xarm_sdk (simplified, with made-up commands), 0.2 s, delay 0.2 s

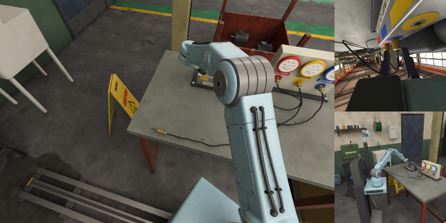R 580 405 108, 60 -48 -65, 62 78 0, 23. Base. Camera -5 230 617, 43 35 -83, 63 -77 0
arm.set_servo_cartesian([579.6, 405.3, 107.9, -179.7, 49.7, 141.7])
arm.set_gripper_position(277)
base.move(0.0, 0.0, 0.0)

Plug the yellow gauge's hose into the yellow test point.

arm.set_servo_cartesian([494.9, 426.2, 139.9, -179.9, 29.3, 134.1])
base.move(0.1, -0.2, 0.0)
